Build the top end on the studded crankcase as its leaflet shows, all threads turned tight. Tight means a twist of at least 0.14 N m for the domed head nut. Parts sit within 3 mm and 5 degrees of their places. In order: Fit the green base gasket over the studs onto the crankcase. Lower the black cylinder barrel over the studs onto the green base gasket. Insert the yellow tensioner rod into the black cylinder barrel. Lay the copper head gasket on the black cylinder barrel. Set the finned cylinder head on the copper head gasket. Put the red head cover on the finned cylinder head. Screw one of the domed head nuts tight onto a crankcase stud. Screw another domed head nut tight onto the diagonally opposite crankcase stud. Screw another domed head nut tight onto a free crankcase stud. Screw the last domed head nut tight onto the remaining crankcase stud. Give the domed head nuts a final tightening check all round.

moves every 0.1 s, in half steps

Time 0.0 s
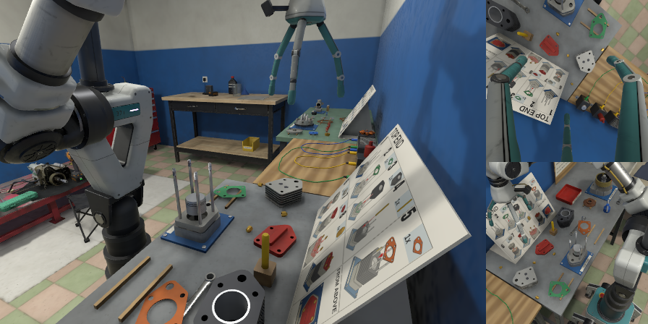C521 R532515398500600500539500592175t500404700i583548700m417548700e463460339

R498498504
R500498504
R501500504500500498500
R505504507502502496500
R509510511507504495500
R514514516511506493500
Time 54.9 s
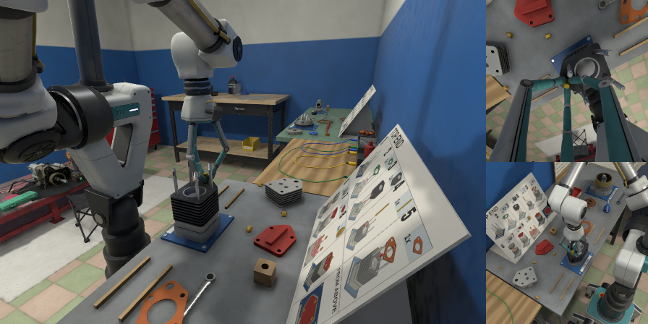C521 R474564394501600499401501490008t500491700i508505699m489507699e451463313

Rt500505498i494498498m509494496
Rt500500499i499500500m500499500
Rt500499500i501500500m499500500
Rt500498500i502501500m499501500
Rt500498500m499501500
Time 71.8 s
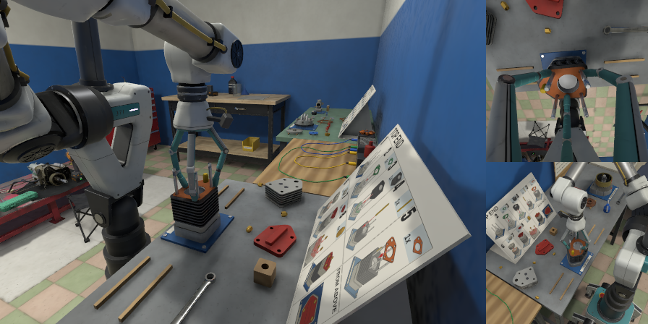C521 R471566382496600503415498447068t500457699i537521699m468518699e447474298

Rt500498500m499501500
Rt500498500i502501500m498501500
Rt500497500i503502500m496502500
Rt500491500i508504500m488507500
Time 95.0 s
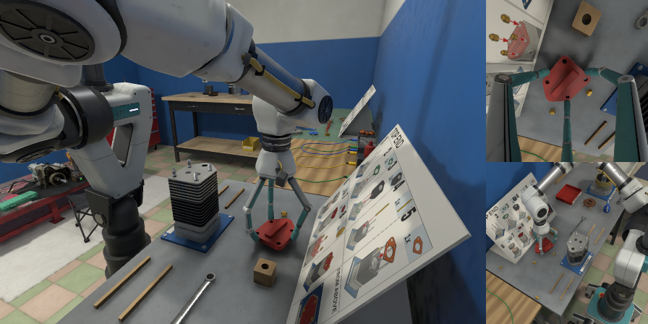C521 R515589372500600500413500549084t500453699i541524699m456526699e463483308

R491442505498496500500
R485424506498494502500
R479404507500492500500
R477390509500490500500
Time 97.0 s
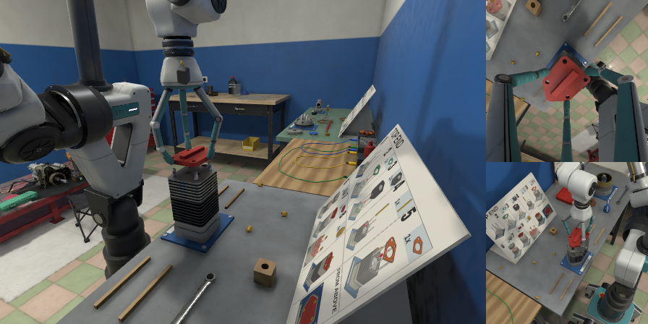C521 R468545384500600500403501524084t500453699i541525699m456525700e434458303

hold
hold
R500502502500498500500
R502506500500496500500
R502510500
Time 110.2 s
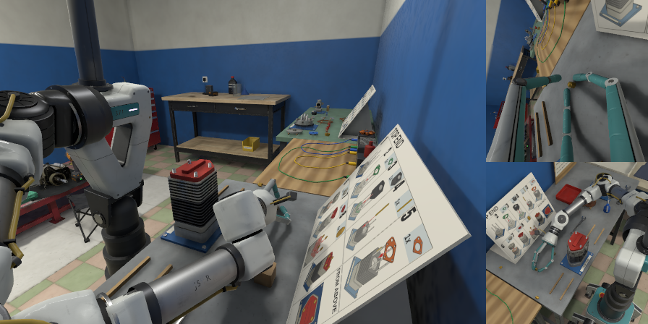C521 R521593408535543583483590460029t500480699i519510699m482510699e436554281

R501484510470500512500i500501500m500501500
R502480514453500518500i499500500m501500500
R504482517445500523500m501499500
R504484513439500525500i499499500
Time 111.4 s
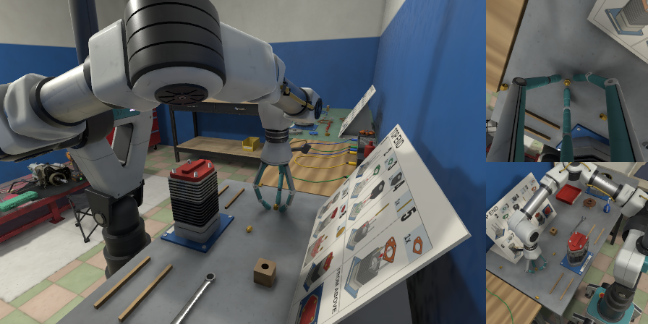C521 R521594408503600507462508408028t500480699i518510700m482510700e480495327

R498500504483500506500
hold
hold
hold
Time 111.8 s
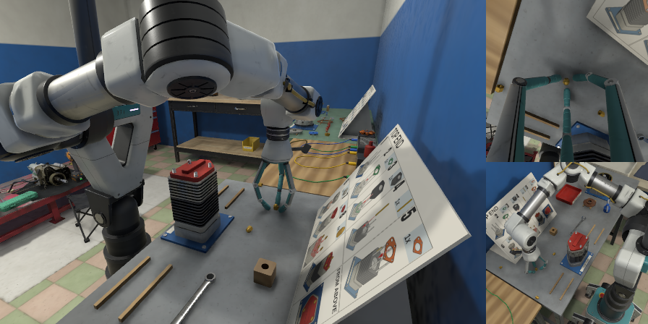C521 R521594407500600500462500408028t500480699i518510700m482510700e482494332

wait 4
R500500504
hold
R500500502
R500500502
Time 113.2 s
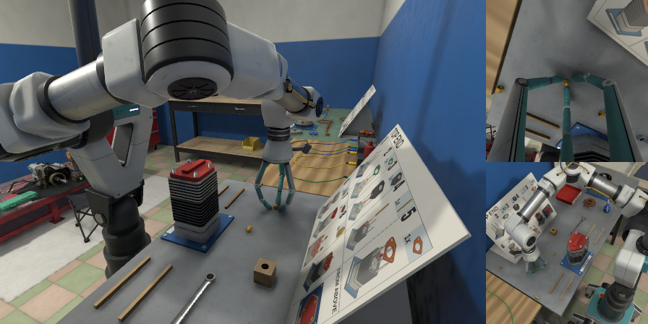C521 R521595407500600500462500408020t500484699i514508699m485508699e482494332

Rt500504500i496498500m504498500
Rt500504500i496498500m504498500
Rt500504500i496498500m504498500
Rt500501500i499500500m501500500
Rt500504499i495497498m505497498
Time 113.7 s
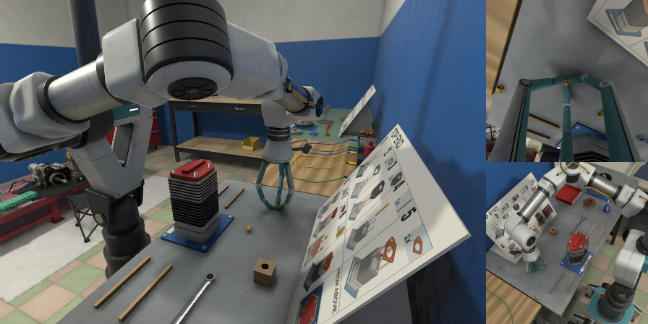C521 R521595407500600500462500408011t500488700i510506700m489506700e482494332

R500498502t500507497i489494496m511494496
R498484502i490494496m510494496
R498468502t500508497i490494496m511494496
R496456503m510494496
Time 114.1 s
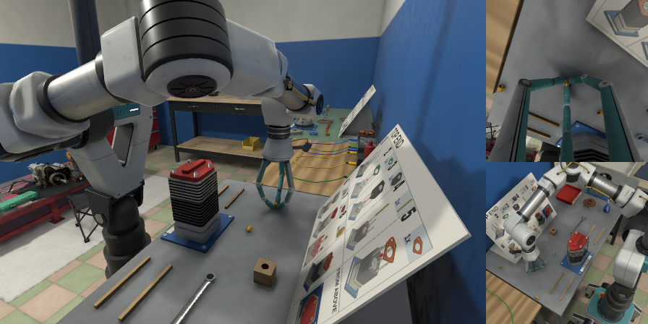C521 R521592407500600500462500408008t500489699i509505699m490506699e481493332

R494452503500496500500
R486450500500476500500i490494496e487474492
R480446498500454500500e486480484
R470434494500430500500e481478475
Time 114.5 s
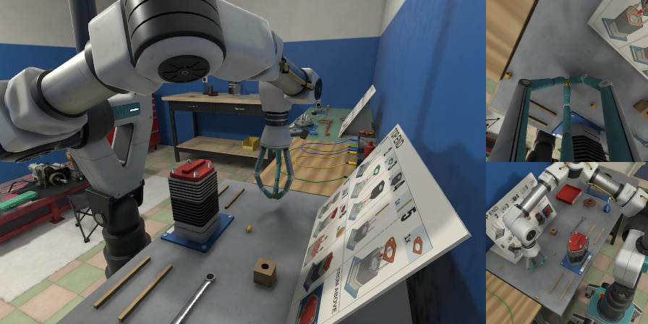C521 R520585407500600500470500405008t500490699i509505699m490506699e479488330

R461422491498414502500
R457414491498406502500
R453412490500402502500
R453414490500402502500
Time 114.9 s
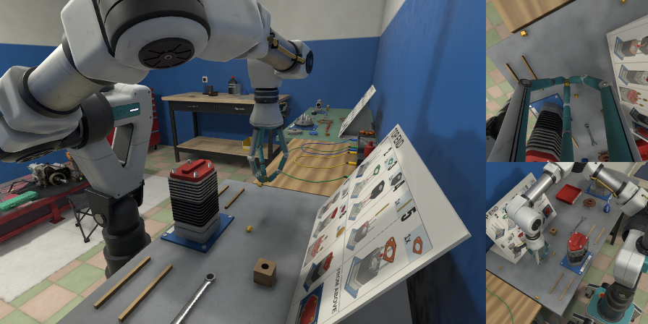C521 R512569405500600500530500405008t500490699i509505699m490506699e475485325

R449416488500402500500
R443420487498402500500e474482469
R437424486498402500500
R433428486498402502500
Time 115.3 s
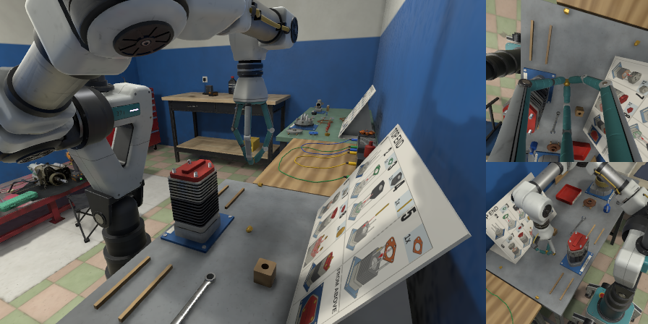C521 R502554402501600500580499440008t500490699i509505699m490506699e470481319

R431434486500402502500
R426446483500402502500e482504470
R420462480498402502500e482510464
R414478479498402502500e484516464
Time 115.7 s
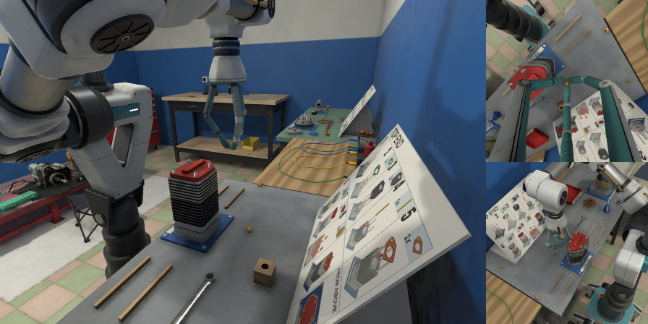C521 R488544398501600500600499499008t500490699i509505699m490506699e466481313

R410492479498404502500
R406498476498404502500
R408500477500406502500
R426504483500424502500e495530475
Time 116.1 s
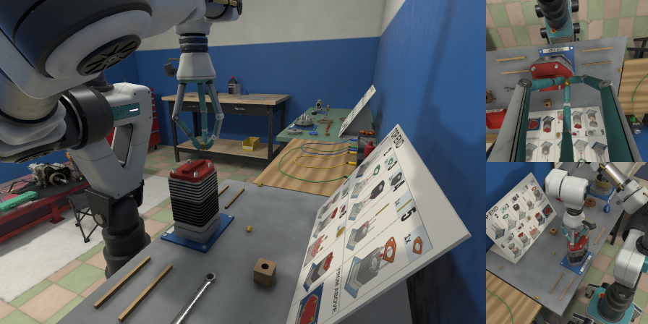C521 R472543394501600500583499556008t500490699i509505699m490506699e465487307

R449508490500448502500
R472506497498472502500
hold
hold
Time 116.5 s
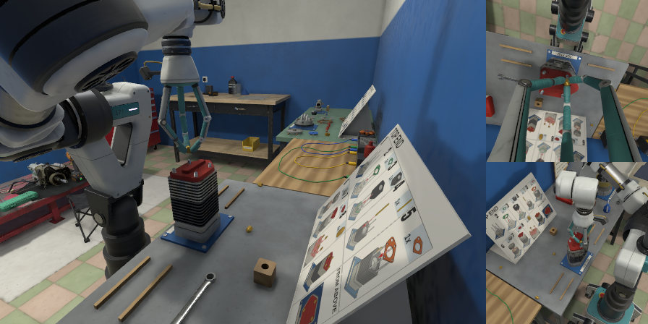C521 R465544392501600500567500574008t500490699i509505699m490506699e465489306

hold
R500500504
hold
hold
hold
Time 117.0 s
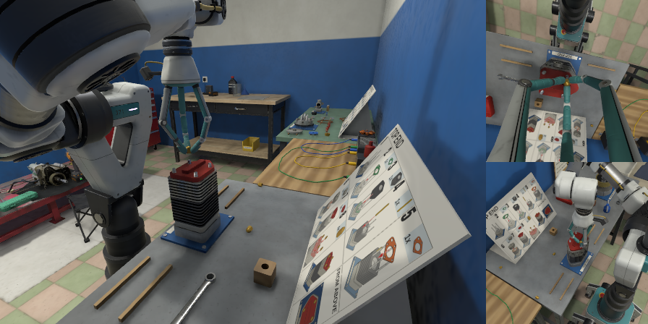C521 R465545392500600500567500575008t500490699i509505699m490506699e465489306

R498508504
R496518503
R496522503
R496518503
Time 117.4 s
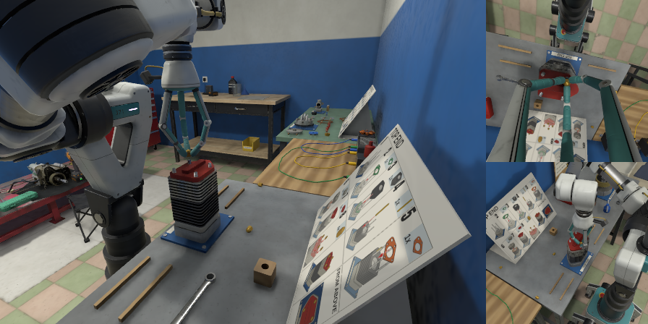C521 R465547392500600500567500575008t500490699i509505699m490506699e465491306

R498514504
R498510504
R500510504
R500510502
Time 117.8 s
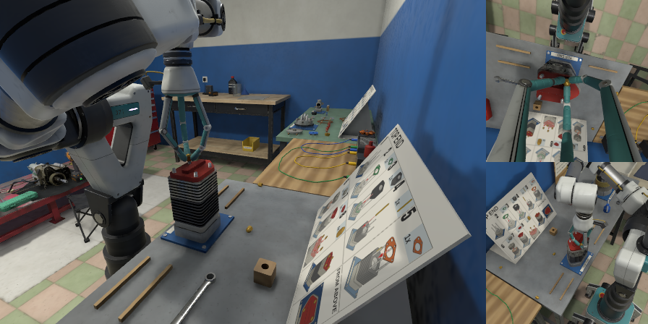C521 R464550392500600500567500575008t500490699i509505699m490506699e466492306

hold
hold
R498500504
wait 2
R500500504500528500500t500510497i485492494m516491494e489490493
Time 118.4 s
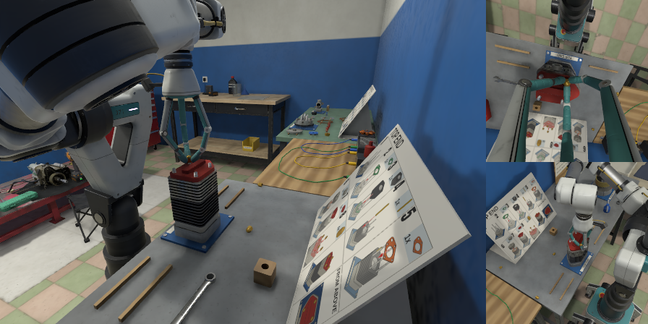C521 R465551392500600500567500575008t500490699i509505699m490506699e466492305

R500500504500560500500t500512496i483490493m517490493
R500500504500596500500i483491493e471462486
R500500504500618500500
R500500502500632500500e461448491
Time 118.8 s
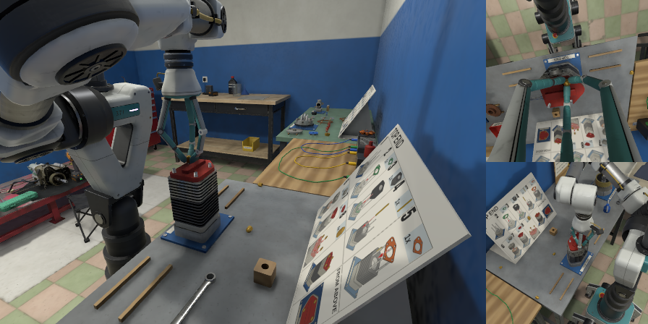C521 R465551392500600500591500542008t500490699i508504699m490505699e462486305

R500500502500636498500
R502500502500636498500e456444495
R502500502500636500500
R500500502500636500500e456446501
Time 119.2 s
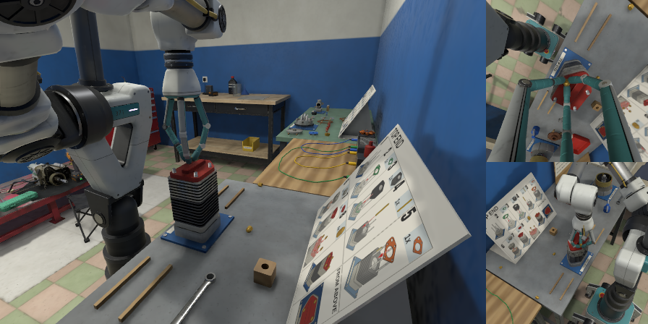C521 R465551392500600500586500450008t500490699i508505699m490505699e455476305

R500500502500636500500
R500500502500636498500e451444506
R500500502500636498500
R500500502500636498500e448444512
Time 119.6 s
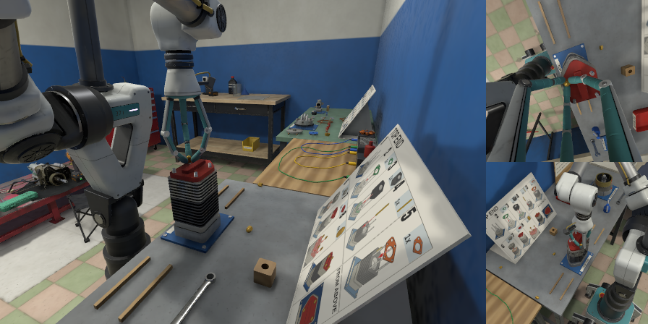C521 R465551392500600500518500402008t500490699i508505699m490505699e447465307

R500500502500636500500
R498500502500636500500e447444520
R498500502500636500500
R498500504500636498500e444444529
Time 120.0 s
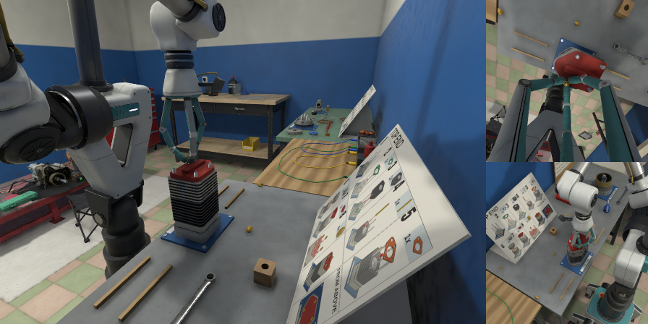C521 R465551392500600500437500422008t500490699i508505699m490505699e438455311

R500500504500636498500e459462521
R500500504500636498500e476480511
R500500504500636500500m516489492e492496501
R500500502500636500500e503506494
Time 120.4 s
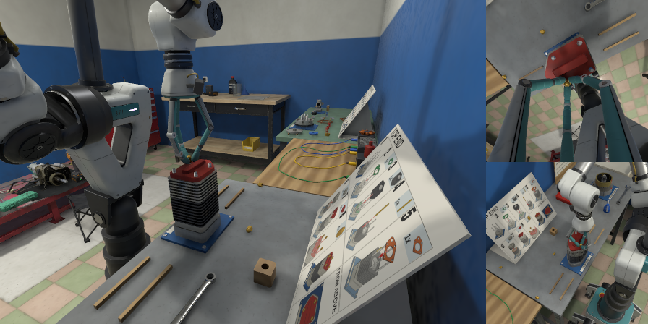C521 R465551392500600500400500497008t500490699i509505699m491506699e433449314

R500500504500636500500e505508493
R500500504500636500500e501504494
R500500502500634500500e496500498
R500500502500622500500e498502500
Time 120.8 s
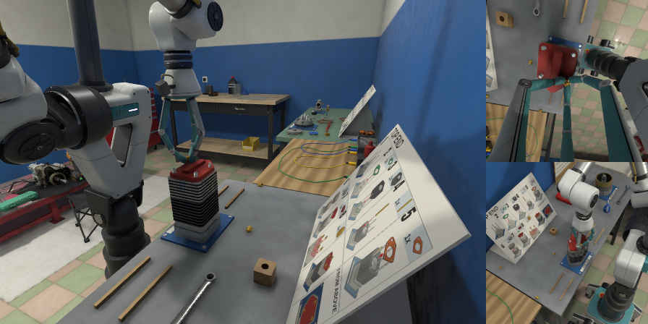C521 R465551392500600500432500574007t500490699i509504699m491506699e433449314

R500500504500602500500
R502500502500564500500
R500500502500530500500
Ri481492492m515489493
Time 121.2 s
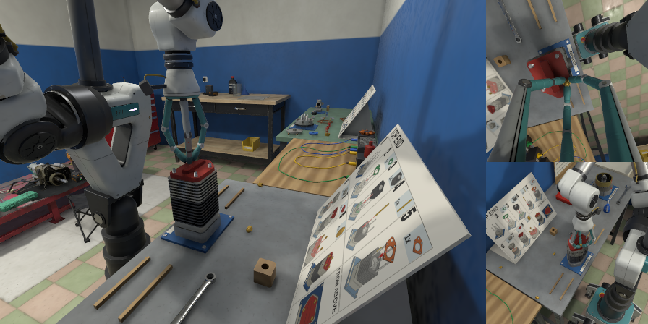C521 R465551392500600500473500596007t500490699i509504699m491505699e431448316

hold
hold
R501494504498472498500t500506498i491496497m508494497
R501490504498442498500t500501500i500499500m501500500
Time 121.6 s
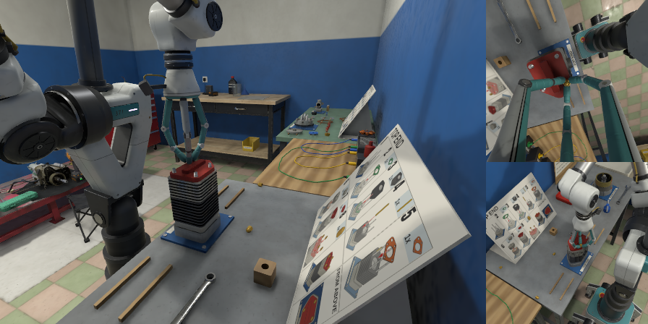C521 R465551392500600500470500595008t500490699i509505699m490505699e432448315

R502488502500410500500t500499500i501500500m500501500
R500486502500388500500t500498500i501500500m499501500
R500490504500376500500t500498499i501500499m498501499
R500494504498372500500m499501499
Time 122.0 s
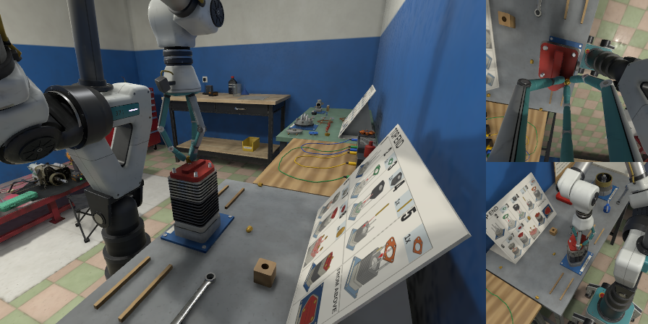C521 R465549392500600500425500566013t500488699i511507700m489506699e439456310

R500498504498372500500t500499500e546556473
R498498502498372500500i502501500
R498498502500372500500t500499501m499501501
R498498502500372502500t500499501e541558481
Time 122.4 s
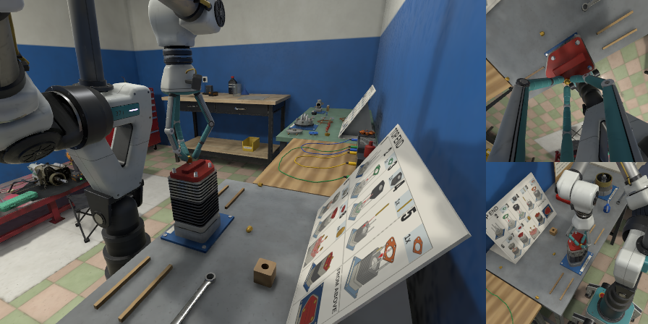C521 R465549392501600500402501480015t500486699i513507699m488507698e448466306

R500500502498372502500
R498500504498372500500t500499500
R497498506500372500500e536556488
R500498504500372500500
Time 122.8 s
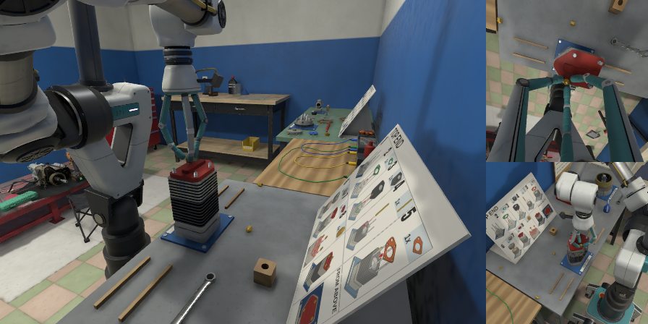C521 R465549392500600500447500415017t500485699i513507699m487508699e455476304

R500498502500372500500
R500500504498372500500e535556496
R500498504498372500500
R498498504498372500500
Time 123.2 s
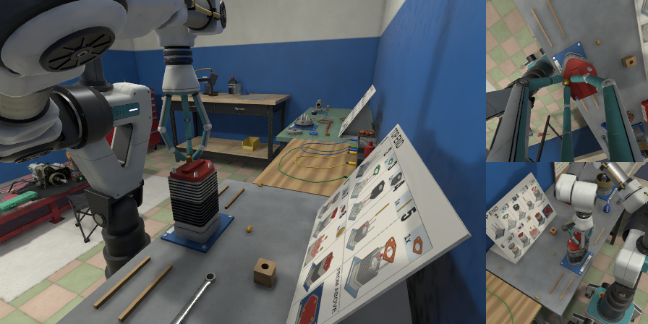C521 R465549392501600500525500403017t500485699i513507699m487508699e462486305

R498502504500372502500e532560500
R500508502500374502500e526554503
R500510502500384500500e509530495
R498510504500402500500e503518494
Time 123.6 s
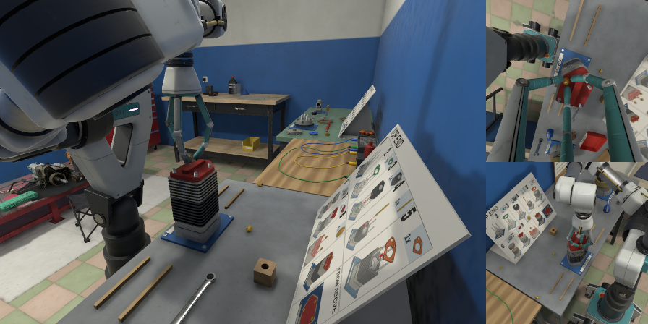C521 R465550392500600500586500449017t500485699i513507699m487508699e467495306

R498506504500438500500
hold
R500500502498492500500
hold
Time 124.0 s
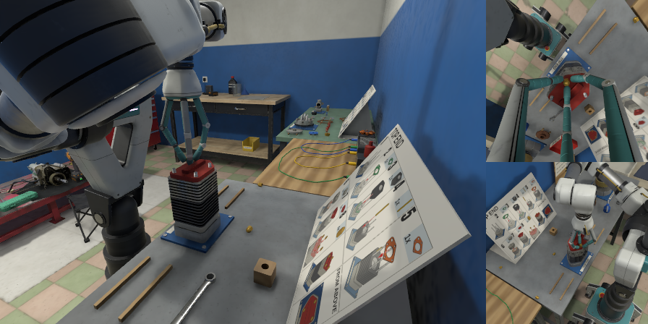C521 R465551392500600500597500474017t500485699i513507699m487508699e467496306

hold
R500498504500504500500t500502500i498499500m502499500
R500498504500512500500t500504500i496498500m504498500
R498498504500534500500t500504500
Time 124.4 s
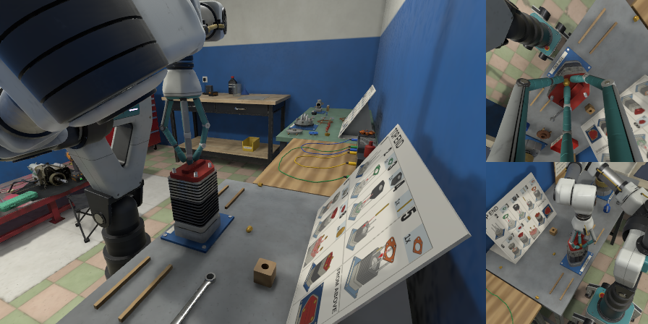C521 R465551392500600500596500472014t500486699i512507699m489507699e468495306

R498498502500560500500t500501500i499500500m500499500
R498498502500588500500t500504498i495497498m505496498
R500500502500610498500t500509496i488493495m511492495e467456486
R500500504500622498500i488494495m511493495
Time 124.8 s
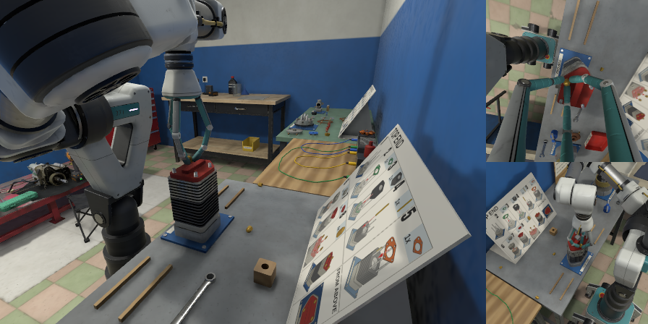C521 R465551392500600499571500430010t500488699i510505699m490505699e464490305

R500498504500626498500m510495496
R500498504500626500500i491495496e463450489
R500498502500628500500t500507498
R500498502500628498500t500508498i490495496m511494495
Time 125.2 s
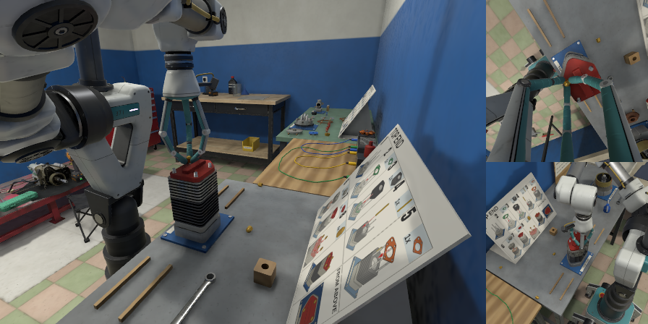C521 R465551392500600499499499400009t500489698i509505698m491506699e458480304

R500498502500628498500e458450497
R500498502500628498500
R500498504500628500500t500508497i489494495m513494495
R500498504500628500500t500509496i488492494m515493494e457448505
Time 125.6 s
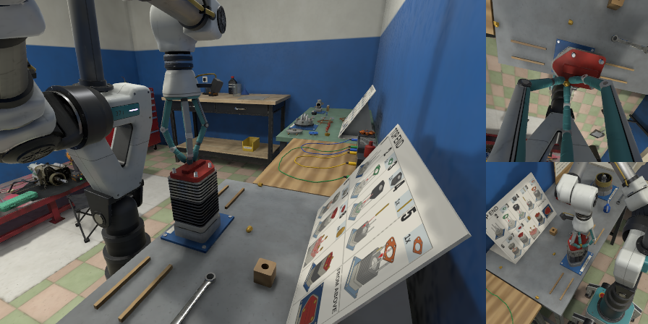C521 R465551392500600499427500432009t500489699i509506698m490506698e451470305

R500498502500626500500t500510496i486492494m515492494
R500498502500626498500t500509497i486491494
R500496502500628498500e450448514
R500496502500628498500t500506498i490494496m511494496
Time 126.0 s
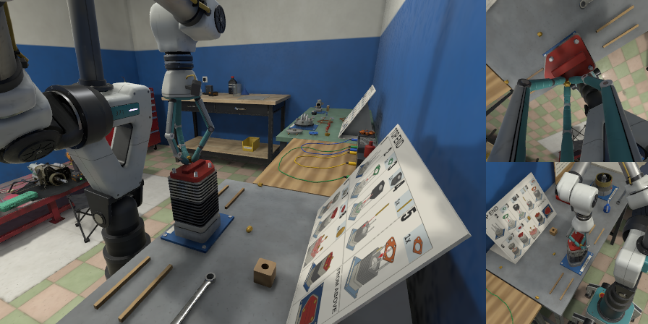C521 R465551392500600500400500495008t500490698i509506698m491506698e443460308

R500498504500628500500
R500498502500628500500t500508498i488492495m513492495e448448526
R500498502500624500500t500506499i490494496m511494496
R500498502500614498500t500507498i488493495m512493495e468472516
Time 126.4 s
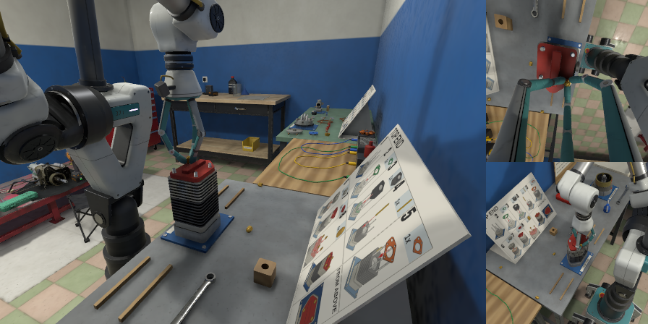C521 R465551392500600500434500575009t500490698i510506699m491506699e434450314

R500498502500596500500t500508497i486492494m514492494e488492503
R500498502500562500500t500506498i489495496m510494496
hold
Rt500507498i487493495m512492495
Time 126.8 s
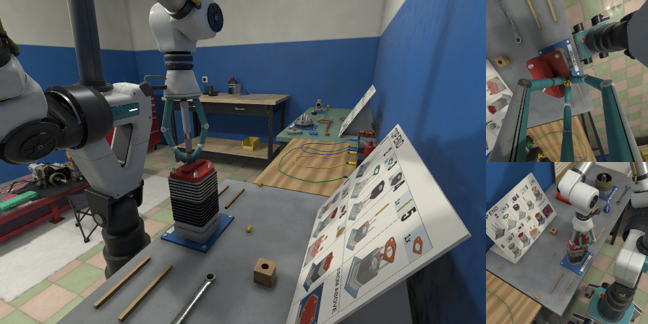C521 R465551392500600500473500596009t500490698i510506699m491506699e432448315

Rt500506498i489494496m510494496
hold
R500496502500496500500t500504499i492496497m508496497
R500492502500472500500t500502499i497498499m503498499
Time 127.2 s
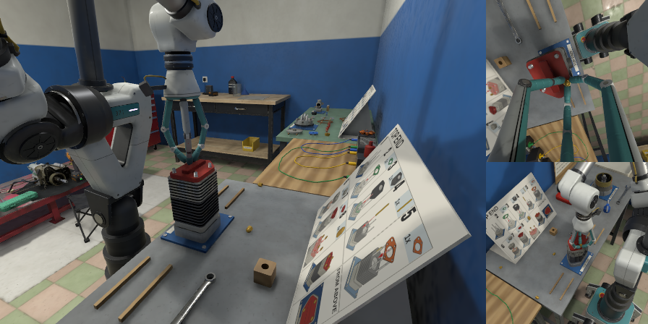C521 R465551392500600500473500596009t500489699i510506699m491506699e432449315

R500488502500444500500t500499500i501500500m499500500
R500486504500412500500t500499500i501500500m499501500
R498486504500390500500t500498500i501501500m499501500
R500492504498376500500
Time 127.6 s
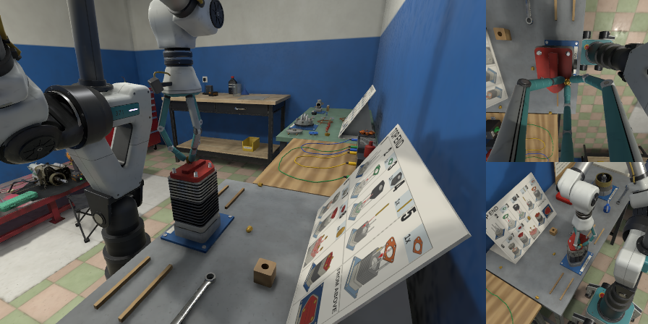C521 R465550392500600500439500579012t500488699i511507699m490507699e438455310

R500496502498372500500
R500498504500372500500t500499500i501500500m498500500e545558475
R498498504500372502500t500498500
R498498504500372500500i501500500
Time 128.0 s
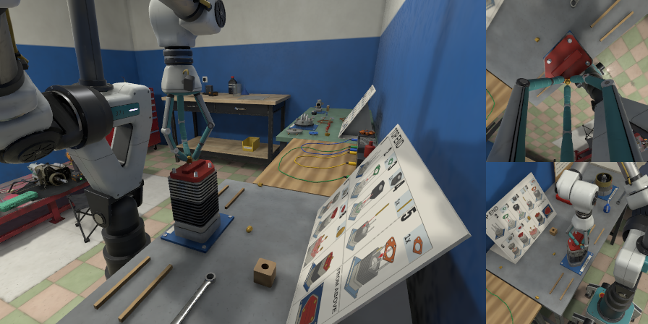C521 R465549392500600500400500501015t500486699i512507699m488507699e447465306

R498500502498372500500t500499501m499500501e540556485
R500500502498372500500
R500498504498372500500i501500500
R500498504500372500500e535558490
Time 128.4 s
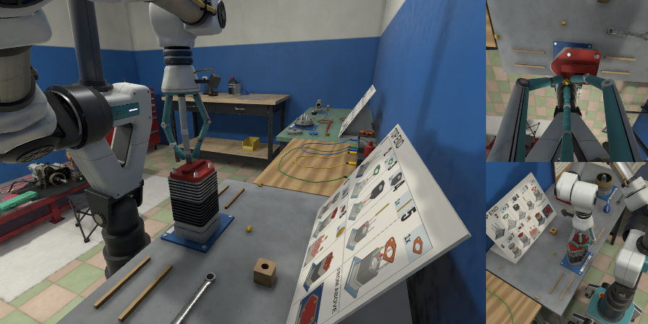C521 R465549392500600499431500428017t500485700i513507699m487507700e455475305

R500498504500372502500
R498498502500372500500
R498498504500372500500e531556496
R498500502500372500500
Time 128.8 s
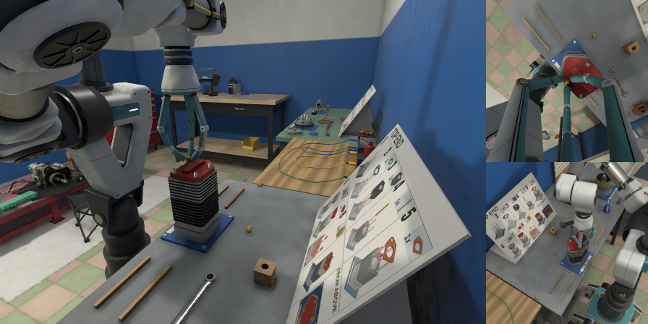C521 R465549392500600500495500400017t500485700i513507699m487507700e461485304

R498500504498372500500
R500502504498372500500
R500506504498374500500e518540500
R500510502498384500500e506522497
